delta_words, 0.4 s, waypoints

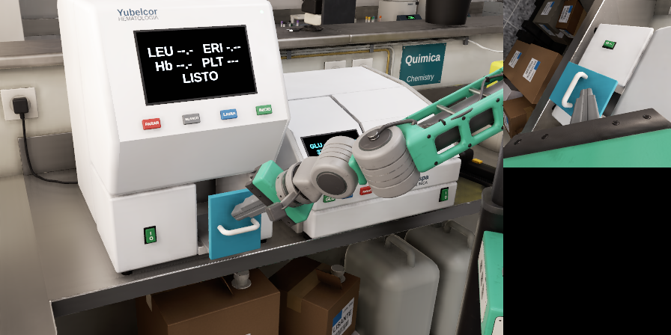R -14 469 906, -58 59 56, -71 -70 0, 0. Camera 604, 1 39 92, 100 -2 0

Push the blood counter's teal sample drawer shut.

R left 18 up 1 away 39 tipaway 0 open 1
